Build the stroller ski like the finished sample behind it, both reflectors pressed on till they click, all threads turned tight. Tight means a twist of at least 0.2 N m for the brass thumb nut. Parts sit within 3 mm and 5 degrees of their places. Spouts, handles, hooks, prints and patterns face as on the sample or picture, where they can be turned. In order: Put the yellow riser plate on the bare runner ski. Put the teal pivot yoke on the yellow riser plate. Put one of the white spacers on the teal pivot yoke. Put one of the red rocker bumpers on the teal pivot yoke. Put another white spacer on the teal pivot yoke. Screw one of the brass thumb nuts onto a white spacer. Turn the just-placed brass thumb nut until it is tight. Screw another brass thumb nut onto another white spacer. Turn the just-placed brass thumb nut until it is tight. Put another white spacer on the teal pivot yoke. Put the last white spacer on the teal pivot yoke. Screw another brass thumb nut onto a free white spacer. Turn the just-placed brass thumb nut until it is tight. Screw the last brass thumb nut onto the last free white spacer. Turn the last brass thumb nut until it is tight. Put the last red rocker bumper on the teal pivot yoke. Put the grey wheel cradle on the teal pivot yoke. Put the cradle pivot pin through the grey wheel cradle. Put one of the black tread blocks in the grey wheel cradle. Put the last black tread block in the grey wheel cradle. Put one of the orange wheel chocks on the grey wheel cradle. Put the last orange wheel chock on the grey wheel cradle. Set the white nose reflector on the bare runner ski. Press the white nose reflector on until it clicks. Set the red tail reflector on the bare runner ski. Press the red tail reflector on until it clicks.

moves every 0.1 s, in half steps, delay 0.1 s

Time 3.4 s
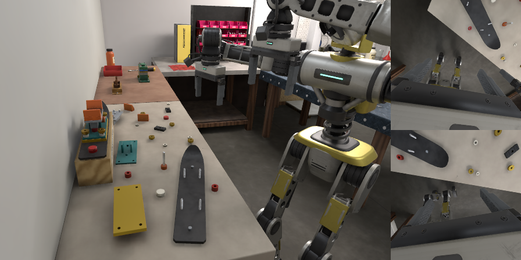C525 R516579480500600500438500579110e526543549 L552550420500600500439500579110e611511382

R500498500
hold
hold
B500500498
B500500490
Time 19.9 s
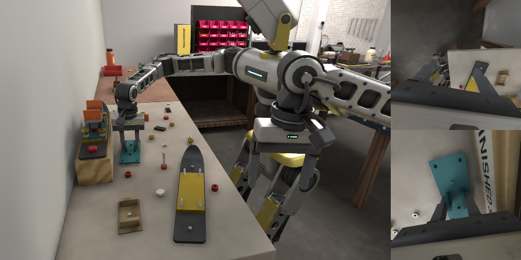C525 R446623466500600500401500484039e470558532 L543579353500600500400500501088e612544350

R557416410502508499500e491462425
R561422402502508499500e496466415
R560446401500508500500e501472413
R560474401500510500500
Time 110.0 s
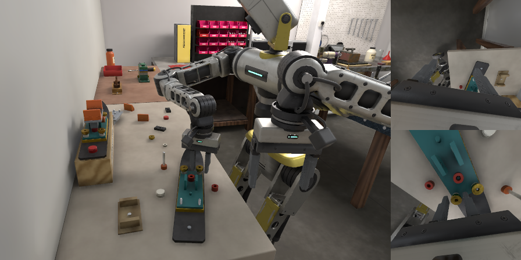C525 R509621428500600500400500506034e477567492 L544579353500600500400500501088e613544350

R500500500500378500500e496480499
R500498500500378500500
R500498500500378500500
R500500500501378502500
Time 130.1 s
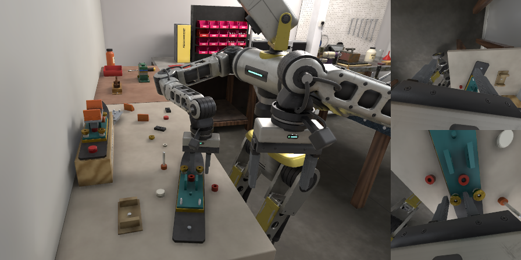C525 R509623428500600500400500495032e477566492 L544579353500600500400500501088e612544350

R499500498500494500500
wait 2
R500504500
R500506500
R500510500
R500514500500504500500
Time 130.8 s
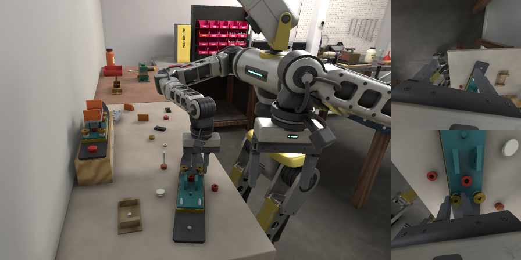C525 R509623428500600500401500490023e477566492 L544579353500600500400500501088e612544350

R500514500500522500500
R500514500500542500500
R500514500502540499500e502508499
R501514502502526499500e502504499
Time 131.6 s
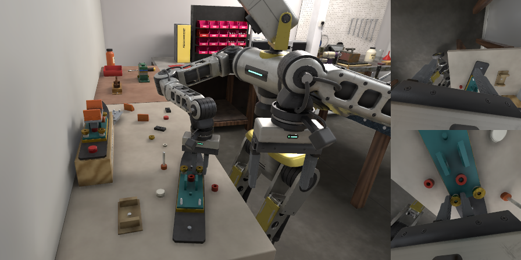C525 R509623428499600500401499516022e477567492 L544579353500600500400500501088e613544350

R501514502501504497500
R503514501503506497512
hold
hold
hold
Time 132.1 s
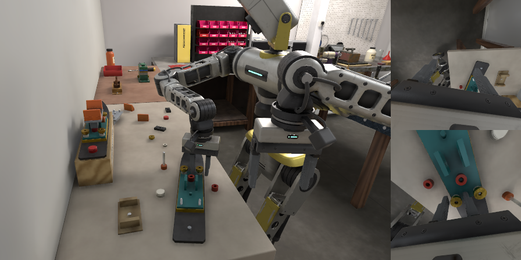C525 R509624428500600501402500518034e477568492 L544579353500600500400500501088e613544350

R500504500
R500490500
R501468502 L499500503500502500500
R499438503 L493500517500512500500
R496418508 L485500537501524502500
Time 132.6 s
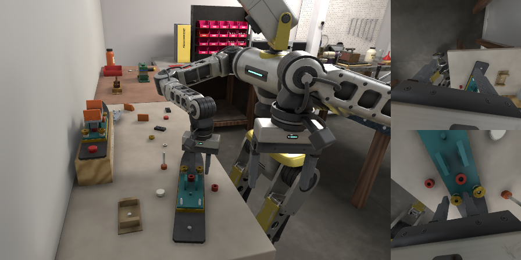C525 R509619428500600501402500519034e476565492 L543579353500600500400500502088e612544350

R486408528 L473500566501542502500
R474406555 L461500593500560500500
R459408583e465428585 L454500610500570500500
R449410603 L451500615500574500460
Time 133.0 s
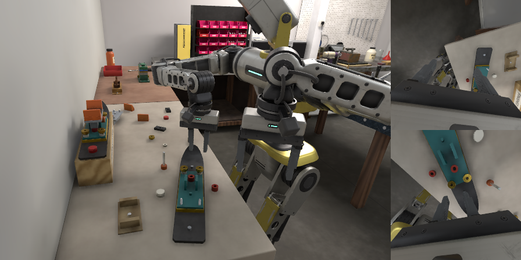C525 R505600436500600501402500519034e471553502 L537579369500600500407500537088e602538348

R446412612e480422626 L453500616500576500460e404448504
R447422614e493436633 L452500617502576499460
R447446614e505468631 L452500617502576499481
R447474614e515498630 L452500617502576499500
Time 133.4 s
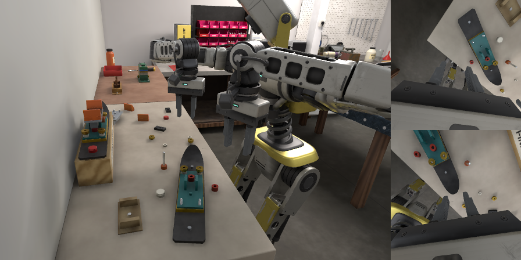C525 R494582460500600500402500519034e469541529 L526579394500600500441500581036e580527351

R445492615e527510628 L452500617503576501500
R445500615e539514626 L452500617503574501500
R447502614 L452506617500574500500
R447500614500500500500 L452514617500576500500
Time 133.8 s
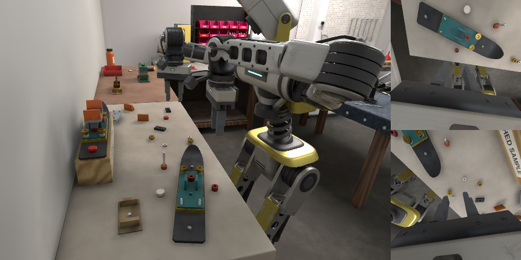C525 R482580484500600501402500519034e477544557 L516579419500600500494500600036e554522362

R444500613 L451540615503576501500
R446500612 L451564615503574501500e396530586
R446500612 L451578615501574502500e403538597
R447500610 L450582613501574502500e415548601
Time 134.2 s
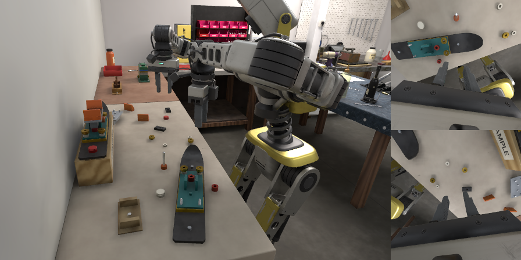C525 R470580508501600500402501519034e492547576 L506589444501600500548500588036e531527381

R454502597 L457582600501566502500
R461500580 L463574581501554502500
R476500550 L476550550501534502500
R488500523 L487526523501516502500
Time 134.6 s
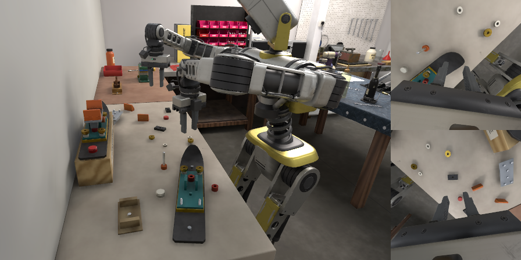C525 R461580528501600500402501519034e501547584 L498605464501600500582499557036e520537398

L493510504
L497504499
L499500498500500500500
hold
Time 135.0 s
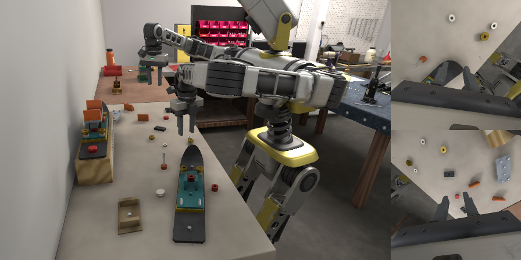C525 R460580529500600500402500519034e502547584 L497607466500600500584500554036e520538399

hold
hold
B500500496
B500500485
B500500469
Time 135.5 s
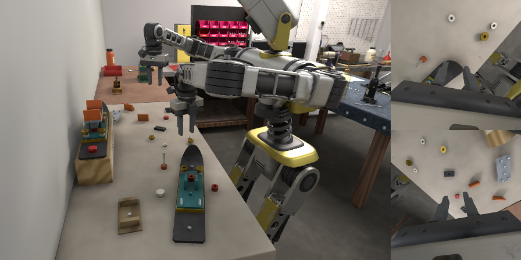C525 R461580531500600501402500520034e503547585 L496607467500600500585500552036e518538400

R501500504 L501500502 B500500454
B500500442
L501500502 B500500434
B500500430
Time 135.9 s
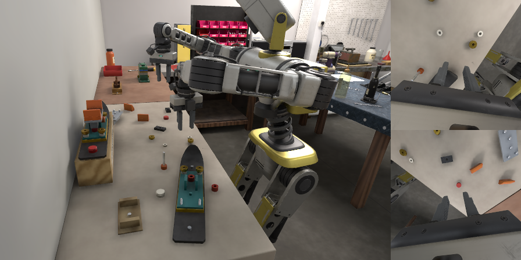C525 R472580550500600500407500536034e522547596 L496607481500600500593500538036e506538411

R501500502 L501500502 B500500431
B500500436
L500500500 B500500445
R499500498 B500500457
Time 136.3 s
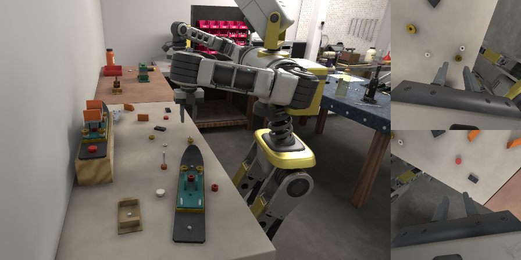C525 R488580569500600500415500553034e546547604 L498607497500600500598500520036e495538426

B500500472
L499500498
R497500497 L499500496
hold
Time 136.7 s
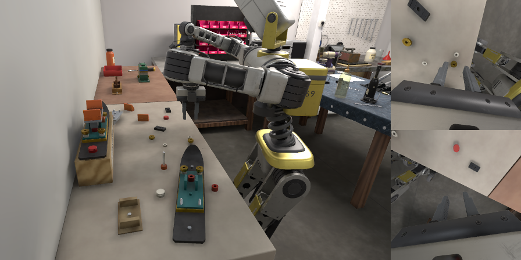C525 R492580573500600500418500557034e552547606 L499607500500600500599500515036e493538430

hold
L501500502
hold
hold
hold
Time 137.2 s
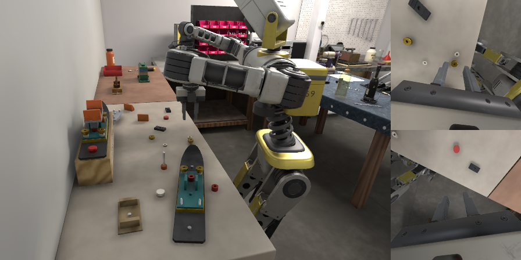C525 R492580573501600500418500557034e552547606 L499607500500600500599500515036e493538429

L501518504
L502538508500502500500
L502560506
L499572503
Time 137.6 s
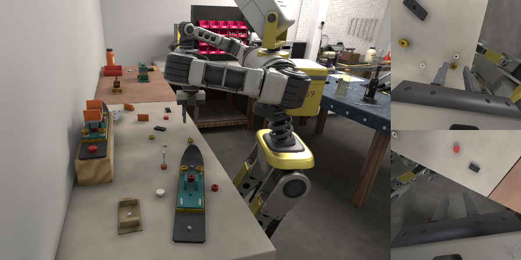C525 R492580573501600500418500557034e552547606 L500614501500600500599500514036e492543431

L498562501
L500544500
L500522500
hold
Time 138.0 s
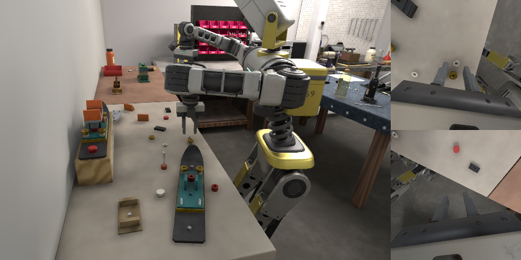C525 R492580573501600500418500557034e552547606 L499624501500600500599500514036e492549432

L500500500
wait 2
L500512500
L501524502501500502500
L501526502e500504506
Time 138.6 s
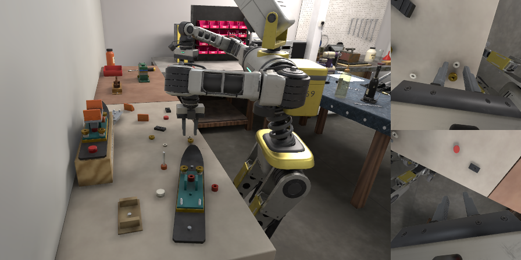C525 R492580573501600500418500557034e552547606 L500627501500600500599500514036e492550433

L501518502e501504504
L500508500e501502502
hold
hold
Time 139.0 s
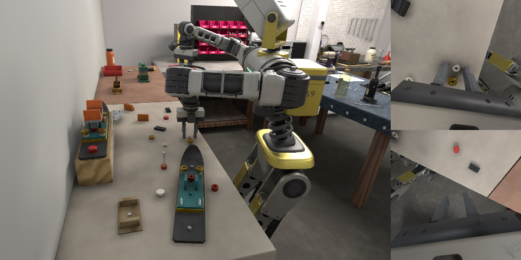C525 R492580573501600500418500557034e552547606 L499629501499600500599501514036e492550434

hold
hold
L500500500500500500464
hold
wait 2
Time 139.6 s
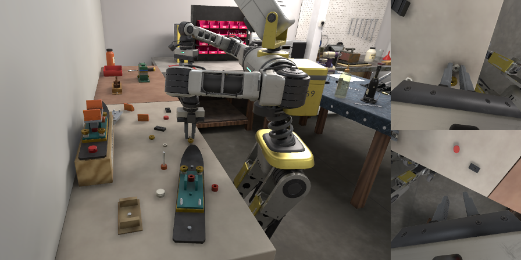C525 R492580573501600500418500557034e552547606 L499629501499600500599501514016e492550434

L502492499
L502474499
L499450492499500498500
L498426475
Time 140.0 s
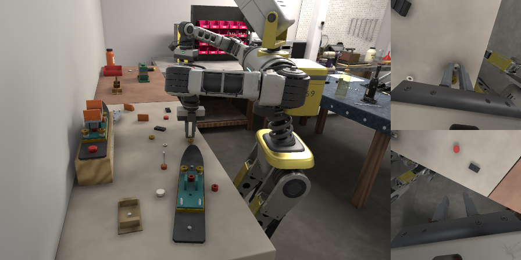C525 R492580573501600500418500557034e552547606 L500626501499600500599501514016e492547432

L500418449
L499424420
L498446402e507460397
L495474392e514474393
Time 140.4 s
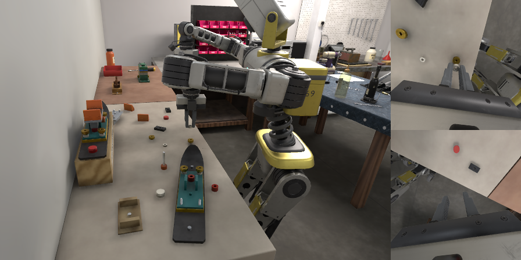C525 R492580573501600500418500557034e552547606 L500609488500600500599500514016e492538415

L492494391e521490388
L490500390e529496390
L488502390e538498391
L488502390e548500394
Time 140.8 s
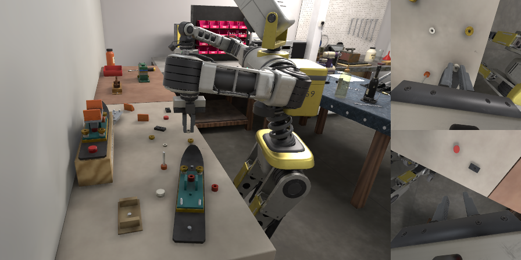C525 R492580573501600500418500557034e552547606 L498607465500600501599500514016e499536391

L490502392e556504400
L494500391e567506401
L496500392e576508404
L499500393e582512415
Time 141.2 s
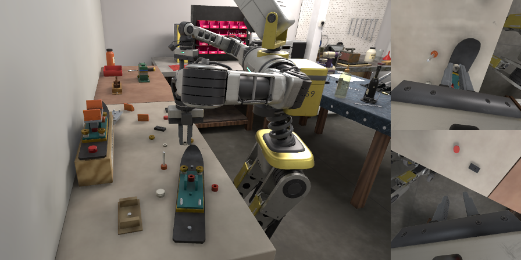C525 R492580573501600500418500557034e552547606 L496607441500600500599500514016e513538370

L503500394e589516423
L507500393e597518429
L514500393500498500500e604518439
L526500393
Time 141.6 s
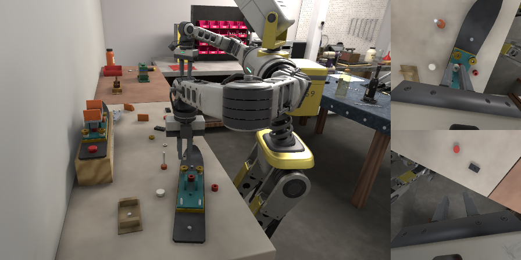C525 R492580573501600500418500557034e552547606 L497607418500600501599500514016e534542354

L538506397
L548516400
L543526419
L531530446
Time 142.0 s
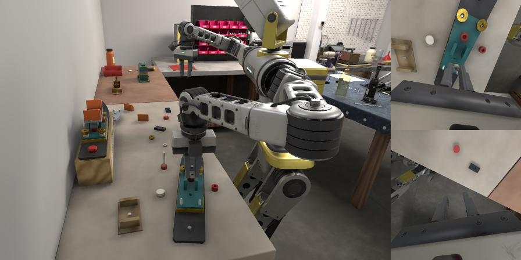C525 R492580573501600500418500557034e552547606 L506610397500600501599500515016e560549347

L514524472
L505512488
hold
hold
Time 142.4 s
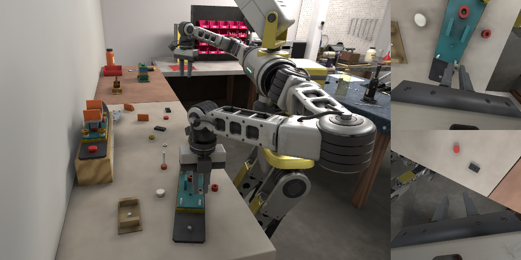C525 R492580573501600500418500557034e552547606 L509614391500600500599500514016e565550347

hold
L498508501
L497516499
L499520498
L500522500
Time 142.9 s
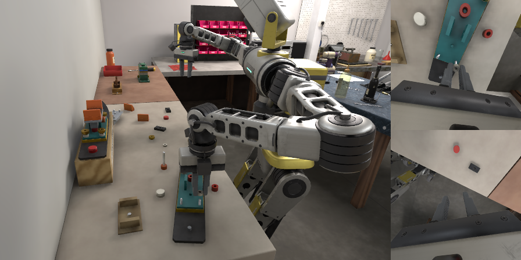C525 R492580573501600500418500557034e552547606 L508616391500600500599500515016e564550347

L500522500
L500522500
L500524500
L500524500
